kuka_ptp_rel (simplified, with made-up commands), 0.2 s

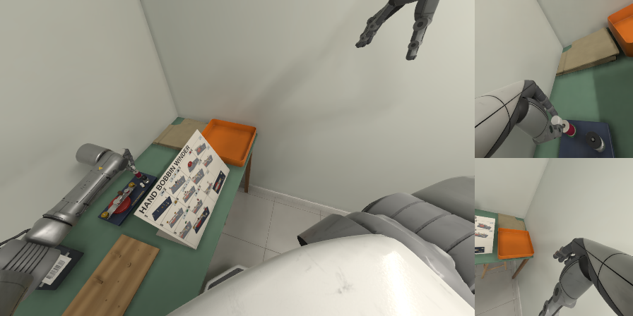R joints -28 91 75 113 101 -98 20, 384 -584 615, 0 0 -100, 100 0 0, 104, tips 9 -10 133, 25 112 135, 7 113 135, -11 113 131. L joints 46 31 -44 70 35 -56 31, 798 219 105, 0 0 -100, -98 18 0, 9, tips 16 -33 134, 17 -66 135, 7 -49 68, -11 -46 60. Torso joints 840. Base. Camera 125 -38 735, 58 -29 -76, -45 -90 0

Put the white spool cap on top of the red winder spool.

R: PTP_REL {A1 -0.03, A2 0.01, A3 -0.09, A4 -0.09, A5 -0.03, A6 0.08, A7 -0.09}
L: PTP_REL {A1 0.02, A2 -0.36, A3 -0.11, A4 -0.77, A5 -0.11, A6 0.50, A7 -0.16}
L: GRIP(0.0)
